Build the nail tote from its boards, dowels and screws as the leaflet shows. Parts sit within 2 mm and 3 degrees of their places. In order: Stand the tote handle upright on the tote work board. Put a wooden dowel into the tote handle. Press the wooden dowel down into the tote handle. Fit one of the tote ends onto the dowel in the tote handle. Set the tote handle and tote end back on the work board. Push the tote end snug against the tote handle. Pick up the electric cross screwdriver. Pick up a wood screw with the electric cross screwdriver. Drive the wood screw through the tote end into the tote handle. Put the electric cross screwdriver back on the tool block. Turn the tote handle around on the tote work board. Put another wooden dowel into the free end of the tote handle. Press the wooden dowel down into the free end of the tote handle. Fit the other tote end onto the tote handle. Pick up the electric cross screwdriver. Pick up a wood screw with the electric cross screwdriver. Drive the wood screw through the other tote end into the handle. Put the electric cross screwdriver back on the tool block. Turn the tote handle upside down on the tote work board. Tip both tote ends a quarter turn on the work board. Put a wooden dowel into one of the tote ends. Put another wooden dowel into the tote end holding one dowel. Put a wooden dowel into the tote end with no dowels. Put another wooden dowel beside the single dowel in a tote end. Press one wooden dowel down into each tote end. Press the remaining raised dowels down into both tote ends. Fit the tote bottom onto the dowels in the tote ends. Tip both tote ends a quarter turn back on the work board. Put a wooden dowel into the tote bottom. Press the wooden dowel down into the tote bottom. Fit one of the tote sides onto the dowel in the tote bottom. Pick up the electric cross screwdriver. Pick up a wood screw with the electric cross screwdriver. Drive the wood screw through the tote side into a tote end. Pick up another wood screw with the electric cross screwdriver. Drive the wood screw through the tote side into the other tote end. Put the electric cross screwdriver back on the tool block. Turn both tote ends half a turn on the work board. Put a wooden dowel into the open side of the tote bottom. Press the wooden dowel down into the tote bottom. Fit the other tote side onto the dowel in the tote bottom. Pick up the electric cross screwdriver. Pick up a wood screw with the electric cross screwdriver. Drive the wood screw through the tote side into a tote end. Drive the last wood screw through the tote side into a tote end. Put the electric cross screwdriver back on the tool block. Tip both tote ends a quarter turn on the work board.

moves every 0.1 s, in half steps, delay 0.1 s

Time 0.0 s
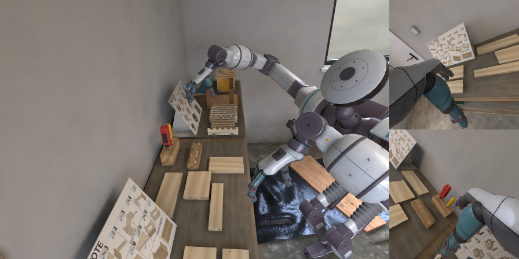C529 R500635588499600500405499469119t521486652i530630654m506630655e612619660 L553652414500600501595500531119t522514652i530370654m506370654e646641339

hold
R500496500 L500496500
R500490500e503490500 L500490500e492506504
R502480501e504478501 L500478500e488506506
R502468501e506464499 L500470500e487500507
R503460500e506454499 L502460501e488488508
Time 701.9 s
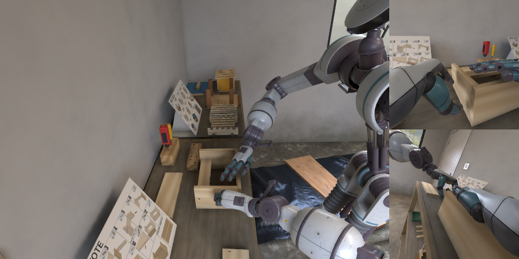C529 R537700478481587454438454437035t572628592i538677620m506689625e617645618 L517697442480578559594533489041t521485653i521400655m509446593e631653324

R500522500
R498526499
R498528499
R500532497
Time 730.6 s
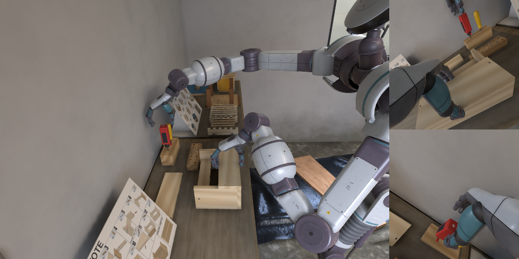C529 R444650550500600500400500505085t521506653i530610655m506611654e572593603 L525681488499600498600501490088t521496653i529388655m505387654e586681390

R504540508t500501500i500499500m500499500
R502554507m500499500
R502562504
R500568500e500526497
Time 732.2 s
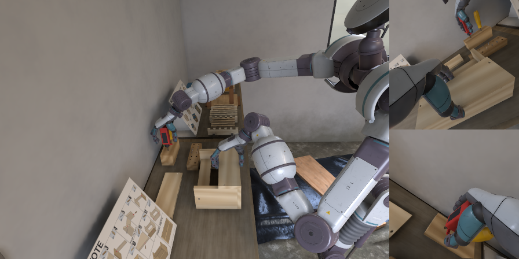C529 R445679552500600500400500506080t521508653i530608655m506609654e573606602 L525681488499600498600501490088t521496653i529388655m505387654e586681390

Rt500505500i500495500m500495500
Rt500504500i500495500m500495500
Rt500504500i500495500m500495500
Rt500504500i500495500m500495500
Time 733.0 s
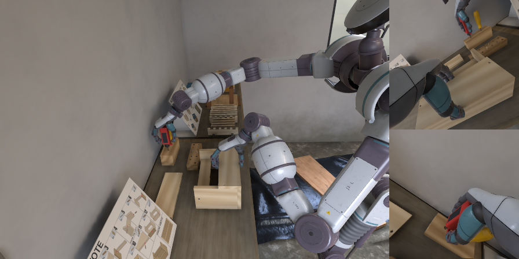C529 R445679552500600500400500506058t522518653i529595655m506596654e573606602 L525681488499600498600501490088t521496653i529388654m505387654e586681390

Rt500504500i500495500m500495500
Rt500504500i500495500m500495500
Rt500504500i500495500m500495500
Rt500504500i500495500m500495500
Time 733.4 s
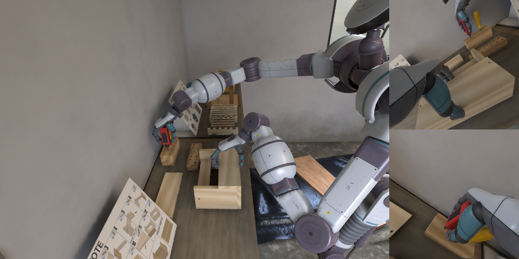C529 R445679552500600500400500506047t522522653i529589655m506590654e573606602 L525681488499600498600501490088t521496653i529388654m505387654e586681390

Rt500505500i501500500m500495500
Rt500505500m499500500
Rt500501500i500498500m500499500
Rt501515497i500488498m500495498
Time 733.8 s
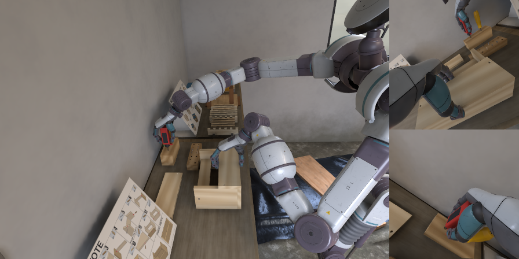C529 R445679552500600500400500506040t522526653i530587655m506586655e573606602 L525681488499600498600501490088t521496653i529388654m505387654e586681390

Rt502530491i499478494m501489496
Rt504541486i499473491m501485495
hold
Rt504540486i500472491m500485495
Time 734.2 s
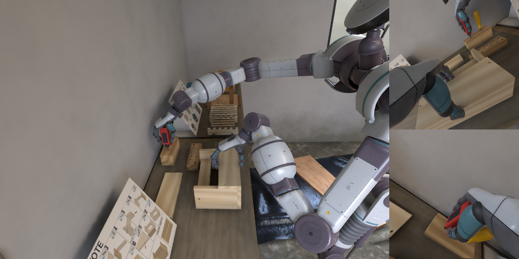C529 R445679552500600500400500506036t522529653i530585655m506585654e573606602 L525681488499600498600501490088t521496653i529388654m505387654e586681390

hold
hold
hold
hold
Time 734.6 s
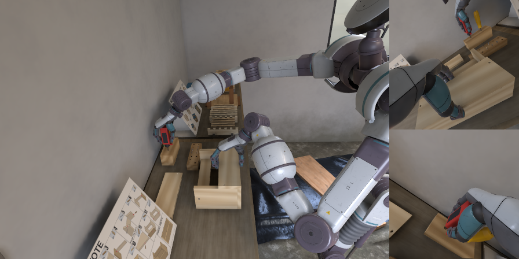C529 R445679552500600500400500506035t522529653i530584655m505585654e573606602 L525681488499600498600501490088t521496653i529388655m505387654e586681390

hold
hold
R498490499
R500476500
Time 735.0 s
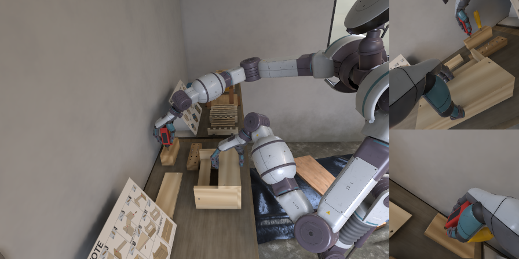C529 R445679552500600500400500506035t522529653i530584655m505585654e573606602 L525681488499600498600501490088t521496653i529388655m505387654e586681390

R499450502
R499430502e501464511
R501416506e503458513
R504420511e506462515
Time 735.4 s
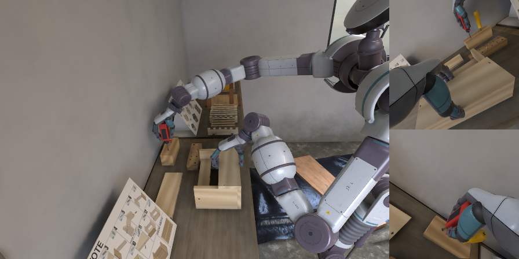C529 R445671552500600500400500506035t522529653i530584655m505585654e573603603 L525681488499600498600501490088t521496653i529388655m505388654e586681390

R508444519e510474516
R509474520
R506494515
R501496506
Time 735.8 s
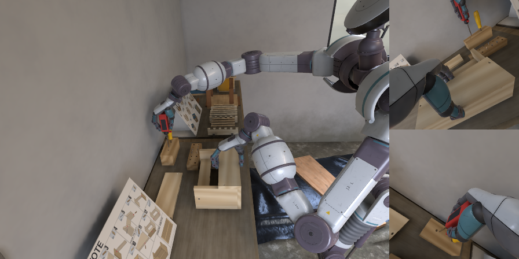C529 R446660555500600500400500506035t522529653i530584655m505585654e575597606 L525681488499600498600501490088t521496653i529388654m505387654e586681390

hold
hold
hold
R504490501
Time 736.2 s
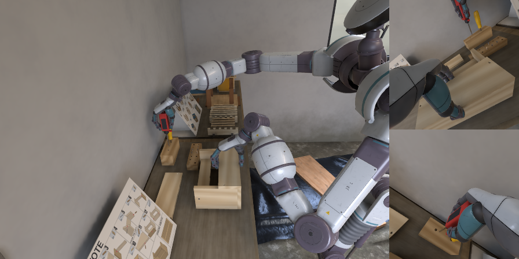C529 R446659556500600500400500506035t522529653i530584655m505585654e575597607 L525681488499600498600501490088t521496653i529388655m505387654e586681390

R511480499500498500500
R531472494500494500500
R554476490500488500500
R580488487500482500500e552492550 Lt500456495i500528499m501515498
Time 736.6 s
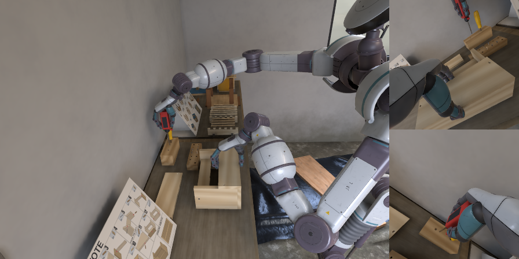C529 R449656555500600500400500504035t522529653i530584655m505585654e577596609 L525681488499600498600501490088t521497653i529388655m505388654e586681390

R597502485500478500500e563496556
R602516485501476498500e564500554
R599524485501478498500e562506547
R577530487500482497500e548508533
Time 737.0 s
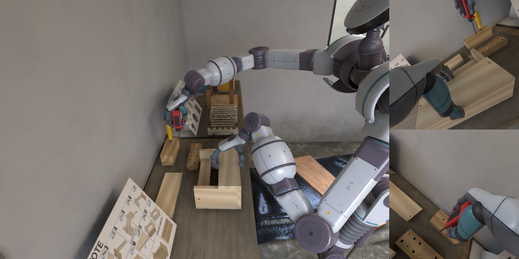C529 R466656553499600501400499490035t522529653i530584655m505585654e589595619 L525681488499600498600501490088t521496653i529388655m506387654e586681390

R552530490498488499500e532510521
R525530494e514510508
R510524498
R500510500
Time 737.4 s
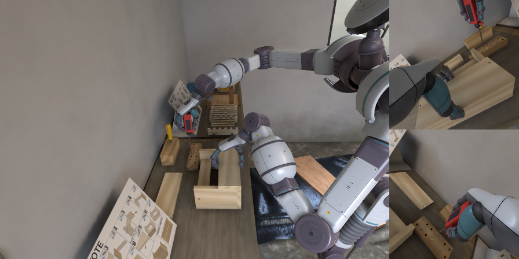C529 R478662551499600501402499482035t522529653i530584655m505585654e596597624 L525681488499600498600501491088t521496653i529388655m506387654e586681390

hold
hold
hold
hold
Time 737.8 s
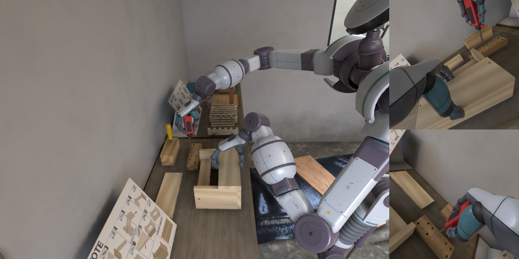C529 R478664551499600501402500482035t522529653i530584655m505585654e596598624 L525681488499600498600501491088t521496653i529388655m506387654e586681390

R498504499
R498510499
R498516499
R500516500
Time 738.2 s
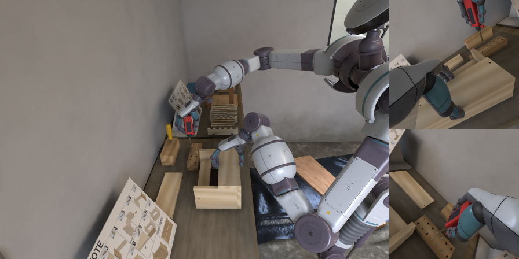C529 R478665551500600501402500482035t522529653i530584655m505585654e596598624 L525681488499600498600501491088t521496653i529388655m506387654e586681390

R500512500
R500506500
hold
hold
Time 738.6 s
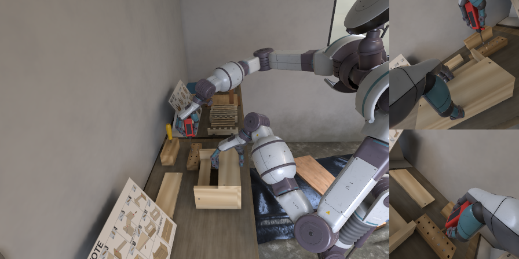C529 R478668551500600501402500482035t522529653i530584655m505585654e596600624 L525681488499600498600501490088t521496653i529388655m506387654e586681390

Lt502456495
hold
hold
hold
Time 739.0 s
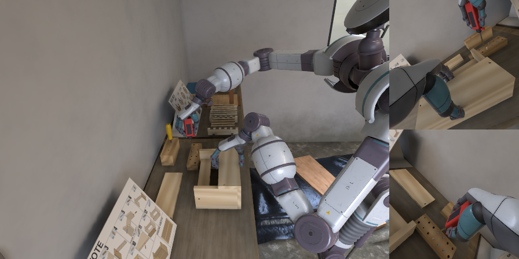C529 R478668551500600501402500482035t522529653i530584655m505585654e596600624 L525681488499600498600501490088t521496653i529388655m506387654e586681390

R500500500
R500502500
R500504500
R500504500
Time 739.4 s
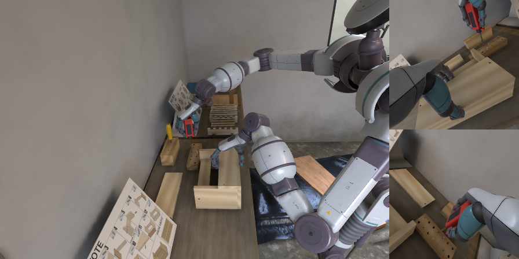C529 R478668551500600501402500482035t522529653i530584655m505585654e596600624 L525681488499600498600501490088t521496653i529388655m506387654e586681390

R500504500
R501504498
R501506498
hold
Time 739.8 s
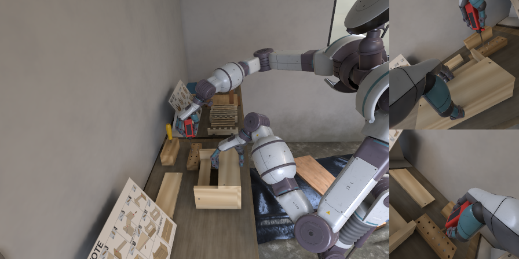C529 R478669550499600501402500482035t522529653i530584655m505585654e596600624 L525681488499600498600501490088t521496653i530388655m506387654e586681390

R499504502
hold
hold
hold
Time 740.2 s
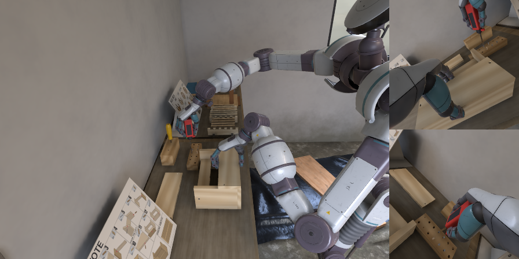C529 R478669551500600501402500482035t522529653i530584655m505585654e596600623 L525681488499600498600501490088t521496653i530388655m506387654e586681390

hold
hold
hold
hold
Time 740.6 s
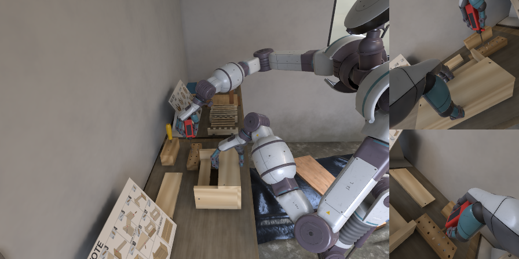C529 R478669551500600501402500482035t522529653i530584655m505585654e596600623 L525681488499600498600501490088t521496653i530388655m506387654e586681390

hold
hold
R500496500
R500490500
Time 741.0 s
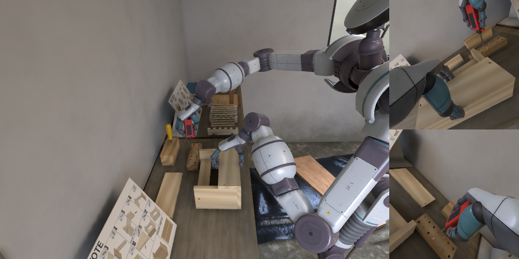C529 R478669551500600501402500482035t522529653i530584655m505585654e596600623 L525681488499600498600501490088t521496653i530388655m506387654e586681390

R498478499
R498466499
R498454499
R501444498 Lt503456495
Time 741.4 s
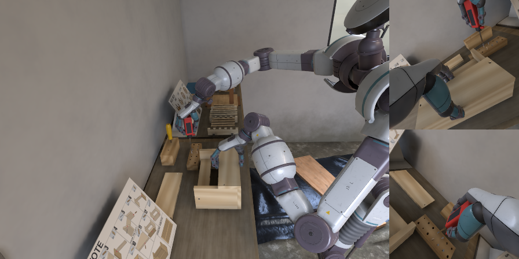C529 R478665551499600501402500482035t522529653i530584655m505585654e596599624 L525681488499600498600501490088t521496653i530388655m506387654e586681390

R512434492500498500500
R524430483501494498500e508468509
R542428470501492498500e513466513
R555426460500490500500e517468514
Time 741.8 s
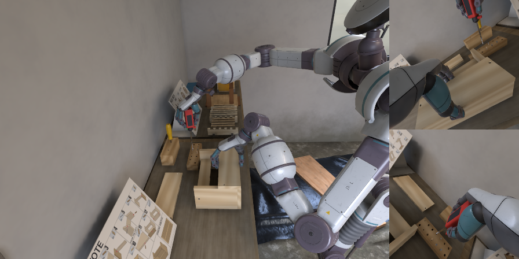C529 R481652548499600501402500479035t522529653i530584655m505585654e597595625 L525681488499600498600501490088t521496653i530388655m506387654e586681390

R566428453498488499500e520472513
R570426451498488499500e518472512
R573434448501486498500e515474510
R577446446501486498500e514478508
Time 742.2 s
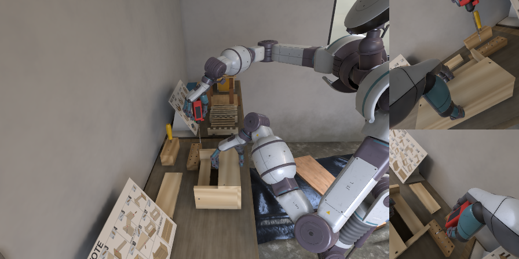C529 R494638539499600501404499472035t522529653i530584655m505585654e601589628 L525681488499600498600501490088t521496653i530388655m506387654e586681390

R580456441500488497500e512482510
R584470440500488497500e509488508
R587484439500488497500e506494505
R582490443498488499500e506494502
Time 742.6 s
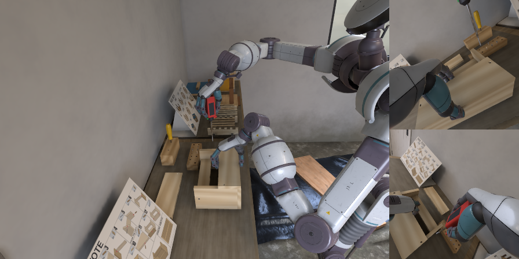C529 R509631529499600501407500465035t522529653i530584655m505585654e603586629 L525681488499600498600501490088t521496653i530388655m506387654e586681390

R567504451498490499500e503500503
R548514466500492497500e500504500
R525520482500496497500e498508499
R509518492e500506500
